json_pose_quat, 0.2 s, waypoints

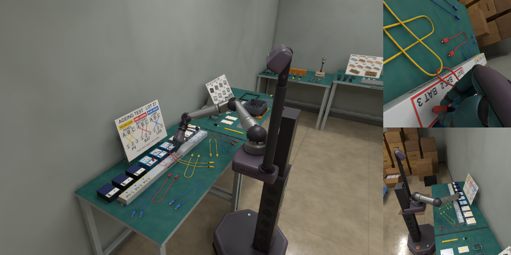R 587 87 70, 31 23 -92, -49 87 5, 0, tips 12 36 124, 16 55 126, 7 45 63, -10 43 56, -22 42 51. Base. Camera -279 1302 1040, 46 -75 -47, -85 -52 0
{"arm": {"position": [0.587, 0.087, 0.070], "rotation": [0.180, -0.242, 0.950, 0.075], "gripper": 0.000, "thumb": [0.012, 0.036, 0.124], "index": [0.016, 0.055, 0.126], "middle": [0.007, 0.045, 0.063], "ring": [-0.010, 0.043, 0.056], "little": [-0.022, 0.042, 0.051]}, "base": [0.000, 0.000, 0.000]}

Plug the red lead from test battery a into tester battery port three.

{"arm": {"position": [0.589, 0.085, 0.058], "rotation": [0.179, -0.242, 0.951, 0.072], "thumb": [0.019, 0.068, 0.109], "index": [0.023, 0.021, 0.108], "middle": [0.006, 0.045, 0.063]}}
